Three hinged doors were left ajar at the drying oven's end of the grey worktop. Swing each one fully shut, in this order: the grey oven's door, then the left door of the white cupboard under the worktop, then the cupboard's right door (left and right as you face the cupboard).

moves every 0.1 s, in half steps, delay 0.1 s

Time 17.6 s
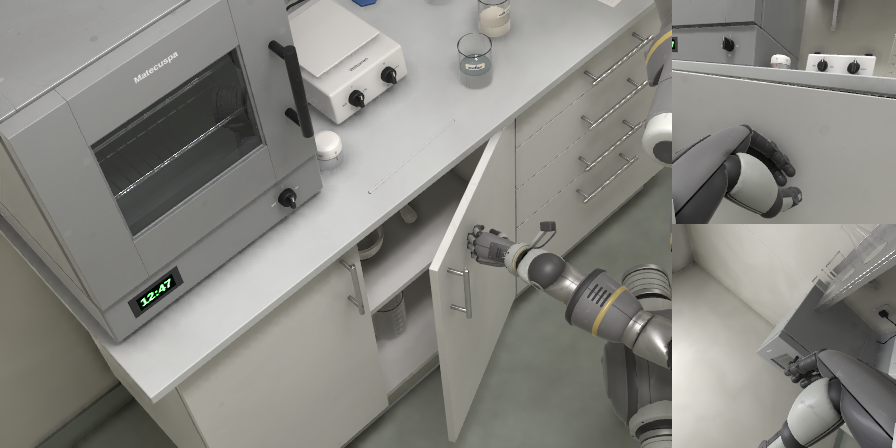C551 R553764607467497406406509533081t513490603i518589604m503590605r489590602l476588586e605836669 L517941582493559581597524490010t513472604i518449605m504450605r490448602l477447592e600920491

L448500524500504500500m500498500
L445500529500504500500
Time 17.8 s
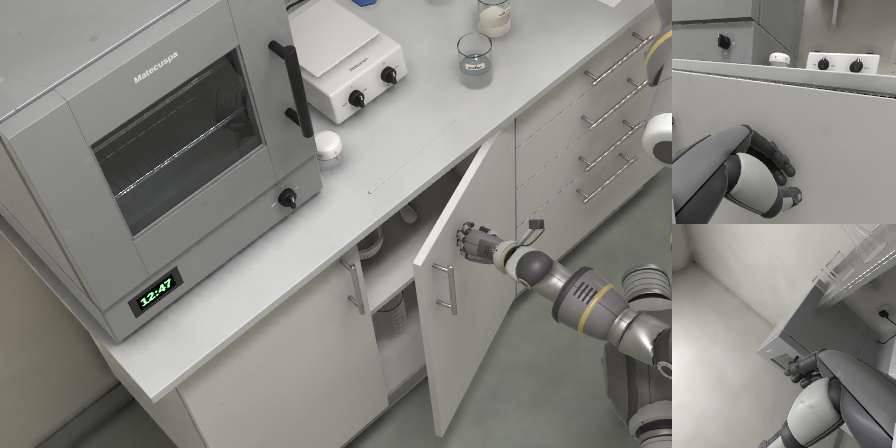C551 R553764607467497406406509533081t513490603i518589604m503590605r489590602l476588586e605836669 L511941585495559581596524489010t513472604i518449605m504450605r490448602l477447592e594920492

L442500535500504500500
L443500537500504500500m500498500
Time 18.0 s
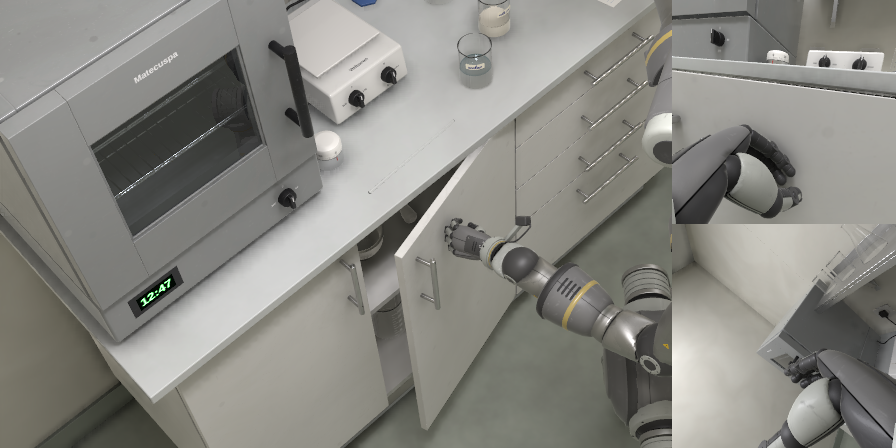C551 R553764607467497406406509533081t513490603i518589604m503590605r489590602l476588586e605836669 L506941588496559581596524487011t513472604i518449605m504449605r490448602l477447592e587918494

L449500538500504500500e427474521
L455500537500504500500e429470518
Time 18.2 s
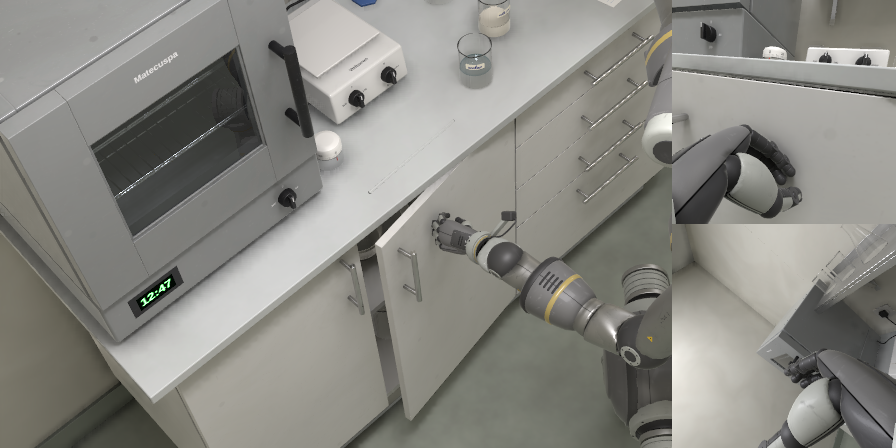C551 R553764607467497406406509533081t513490603i518589604m503590605r489590602l476588586e605836669 L500941592497558581596525486011t513472604i518449605m504449605r490448602l477447592e580916497

L465498531m500501500e441472516
L473498524500502500500e457476513
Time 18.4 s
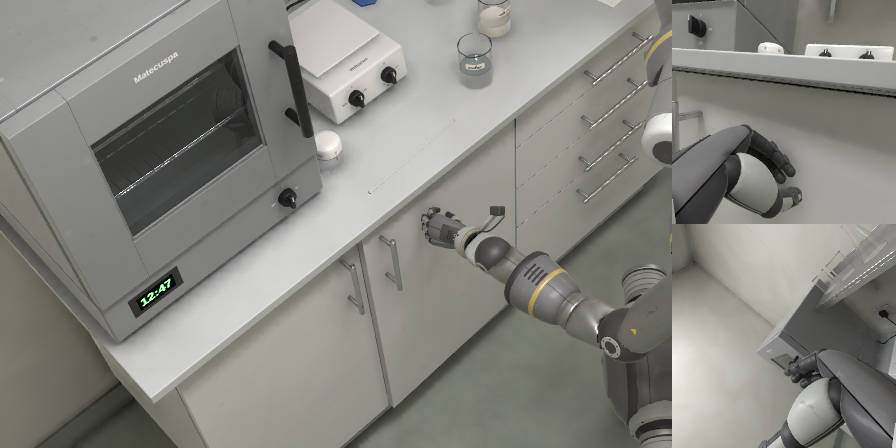C551 R553764607467497406406509533081t513490603i518589604m503590605r489590602l476588586e605836669 L495941596498558581596525485011t513472604i518449605m504448605r490448602l477447592e572913499

L486500513e476486507
Le492494502
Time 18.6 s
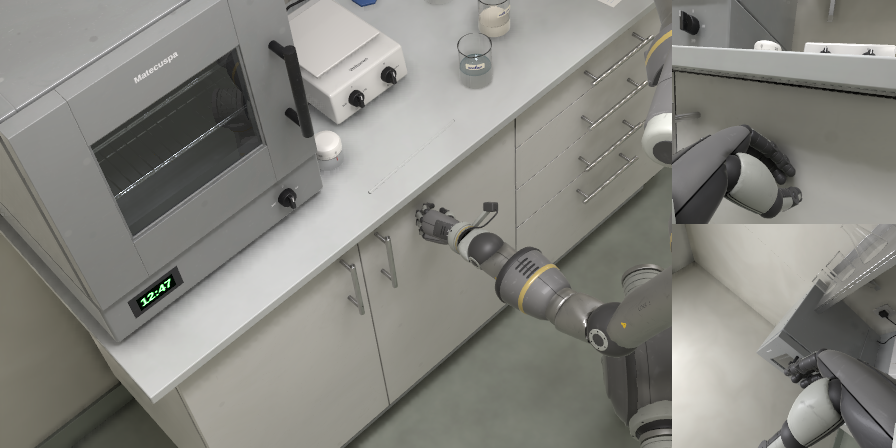C551 R553764607467497406406509533081t513490603i518589604m503590605r489590602l476588586e605836669 L493941599498558581596525484010t513472604i518449605m504450605r490448602l477447592e567910501

Lm500498501
Lm500497501
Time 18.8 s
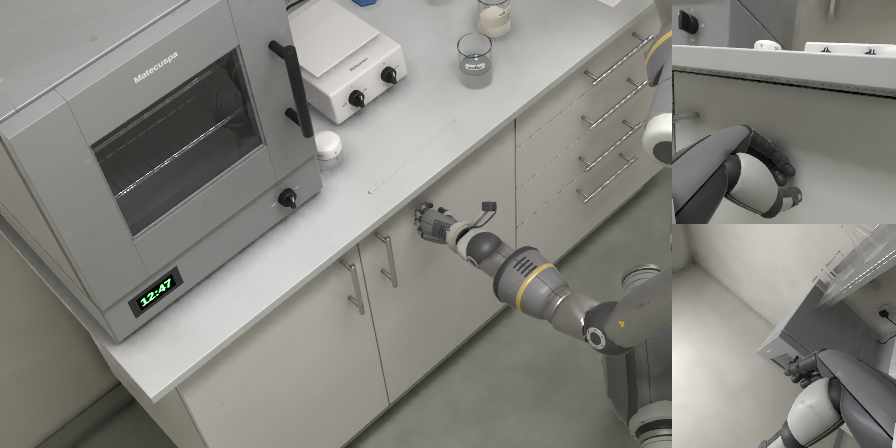C551 R553764607467497406406509533081t513490603i518589604m503590605r489590602l476588586e605836669 L493941599498558581596525484010t513472604i518449605m504451604r490448602l477447592e566909501

L504500497t500502500i500498500m500495501r500498500l500498500
L516494479t500505500i500494500m500491501r500495500l500495500
L528488456t500509500i500491500m500487501r500492500l500492500
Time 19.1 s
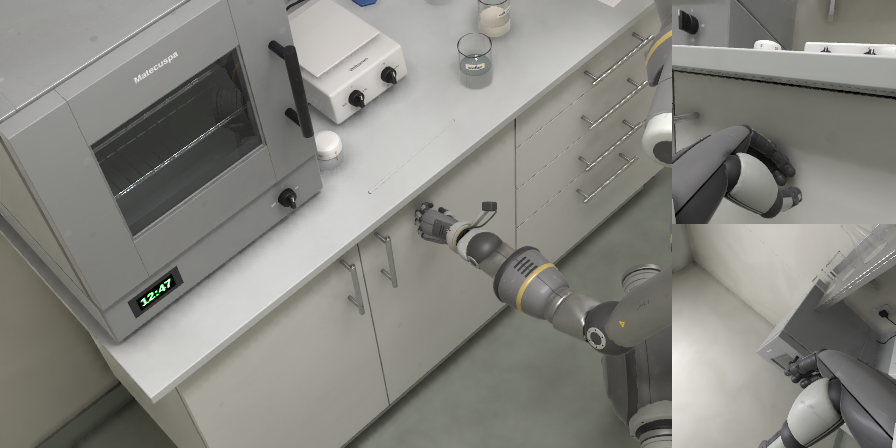C551 R553764607467497406406509533081t513490603i518589604m503590605r489590602l476588586e605836669 L493941598498558581596525484011t513473604i518449605m504449605r490448602l477446592e566909501

L538486439t500511500i500489500m500489500r500491500l500490500
L543482434t500512500i500489500m500490500r500490500l500489500
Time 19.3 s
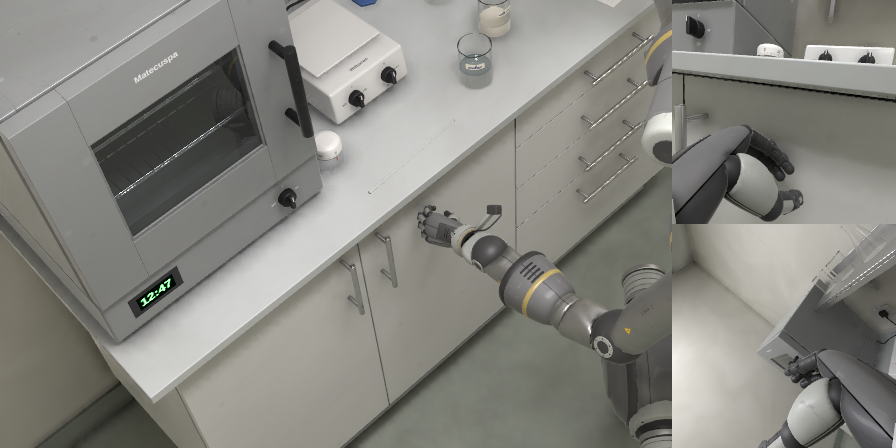C551 R553764607467497406406509533081t513490603i518589604m503590605r489590602l476588586e605836669 L496940594498559581596525484021t513477604i518444605m504442606r490444602l477442592e570912496

L546482432t500512500i500489500m500491499r500489500l500489500
L546480429t500512500i500489500m500490500r500488500l500491500
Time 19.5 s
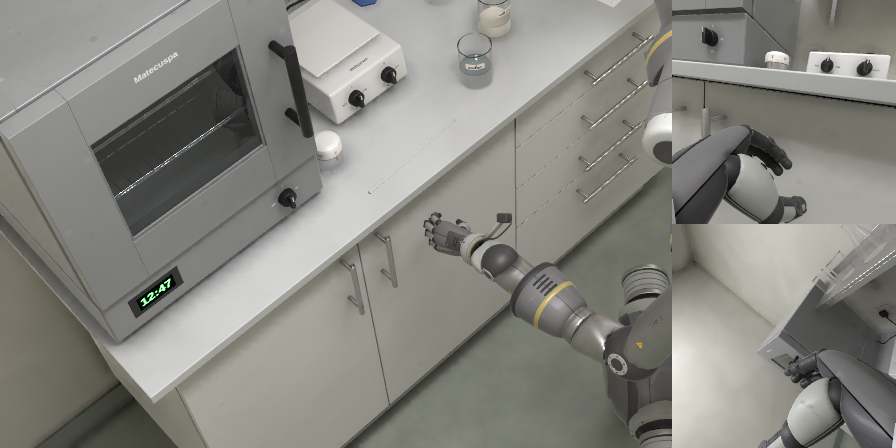C551 R553764607467497406406509533081t513490603i518589604m503590605r489590602l476588586e605836669 L500938587498559581596525484034t513484604i518437605m504436606r489438602l477435592e575914489

L545482431t500512500i500488500m500490500r500487500l500492499
L540484440t500512500i500488500m500489500r500488500l500492498
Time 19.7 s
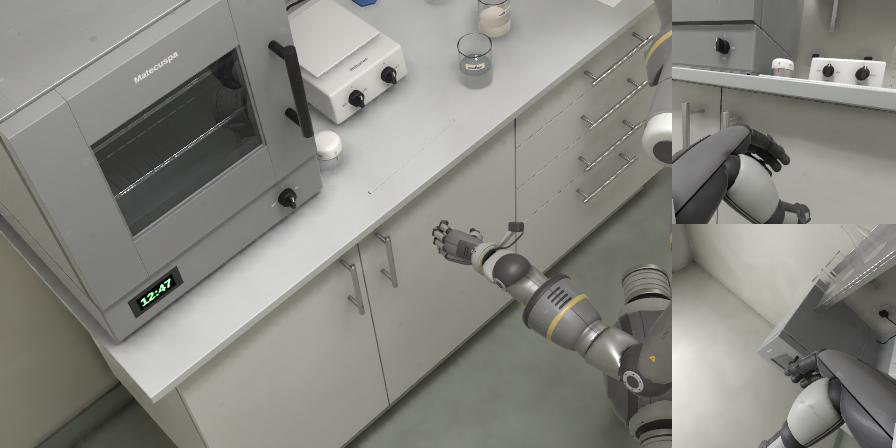C551 R553764607467497406406509533081t513490603i518589604m503590605r489590602l476588586e605836669 L505936579498559581596525484048t513491605i518431605m504430605r489431602l477428592e580916481

L524490465t500512500i500489500m500489500r500489500l500490496
L508498489t500511499i500489499m500489500r500491500l500491496
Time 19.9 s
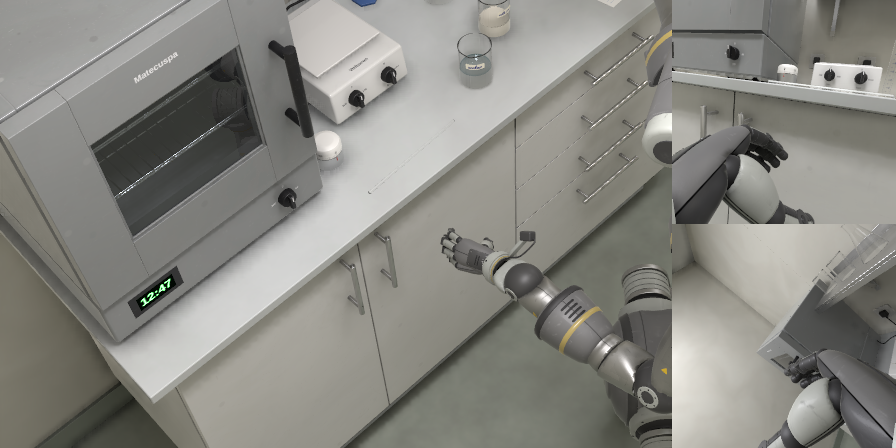C551 R553764607467497406406509533081t513490603i518589604m503590605r489590602l476588586e605836669 L509934573498559581596525484062t512498605i518423605m503423605r489423603l477424591e584916475

Lt500509499i500492499m500491500r500491500l500493496
Li500495499l500495497
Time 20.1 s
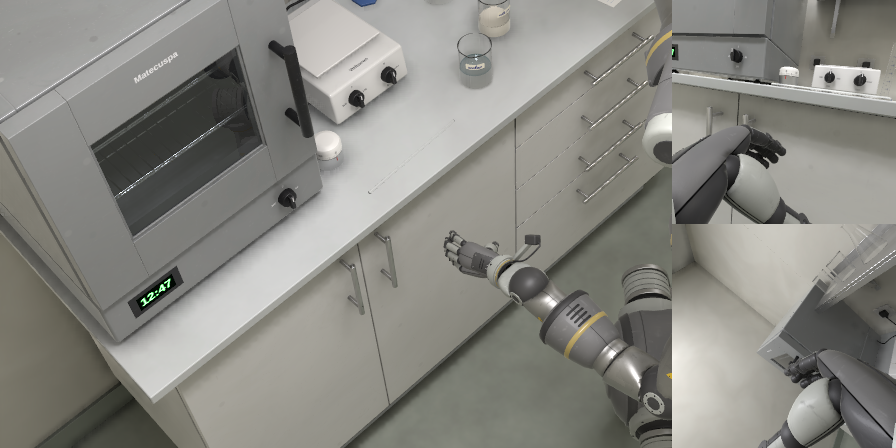C551 R553764607467497406406509533081t513490603i518589604m503590605r489590602l476588586e605836669 L510934571498558581596525484077t512506605i518416605m503416606r489416603l477417589e585916473

hold
hold
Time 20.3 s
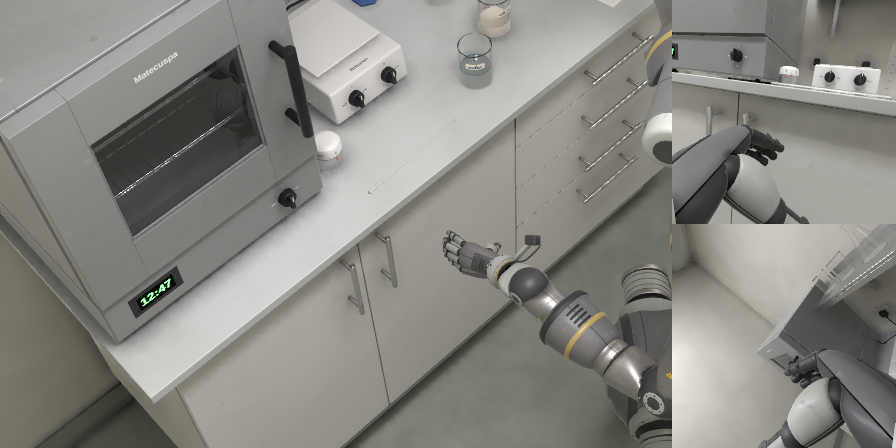C551 R553764607467497406406509533081t513490603i518589604m503590605r489590602l476588586e605836669 L510934571499558581596525484081t512510603i518411604m503412606r489411603l477415588e585916473

hold
hold
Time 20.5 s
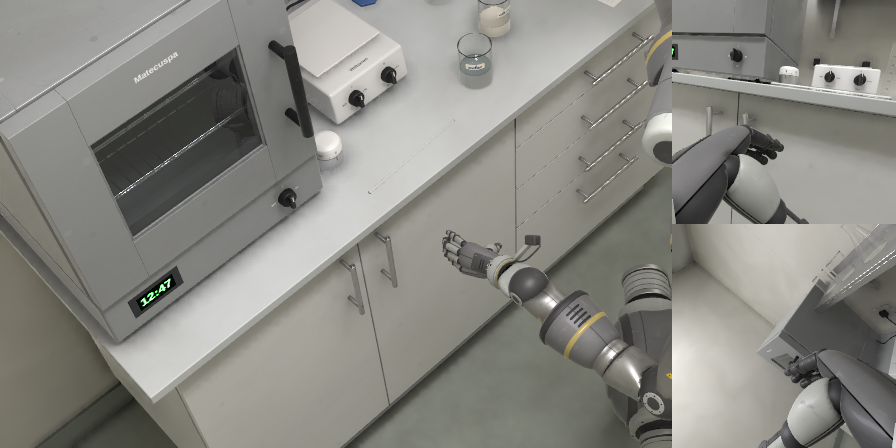C551 R553764607467497406406509533081t513490603i518589604m503590605r489590602l476588586e605836669 L510934571499558581596525484081t512510603i518411604m503411605r489410603l477415587e585916473

hold
hold
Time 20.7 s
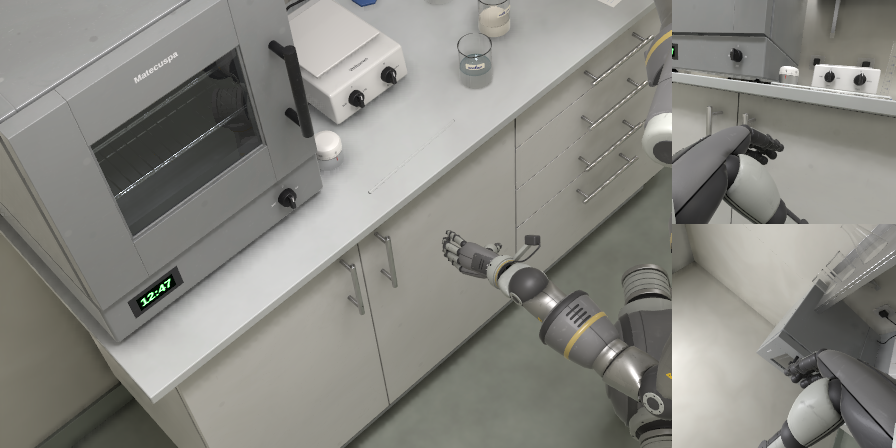C551 R553764607467497406406509533081t513490603i518589604m503590605r489590602l476588586e605836669 L510934571499558581596525484081t512511603i518411604m503411605r489410603l477415587e585916473

hold
hold
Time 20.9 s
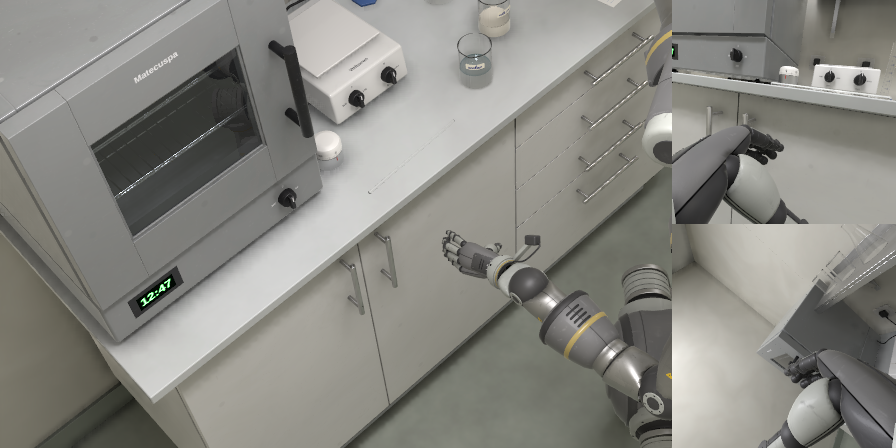C551 R553764607467497406406509533081t513490603i518589604m503590605r489590602l476588586e605836669 L510934571499558581596525484081t512511603i518411604m503411605r489410603l477415587e585916473

hold
hold
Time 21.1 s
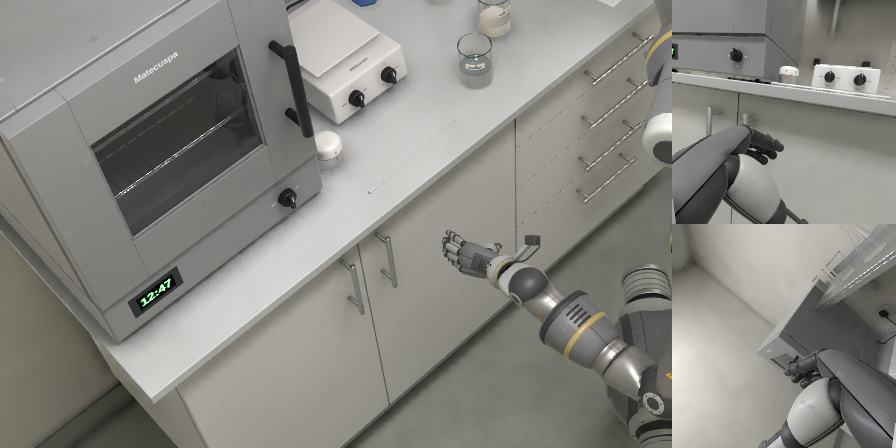C551 R553764607467497406406509533081t513490603i518589604m503590605r489590602l476588586e605836669 L510934571499558581596525484081t512511603i518411604m503411605r489410603l477415587e585916473

done
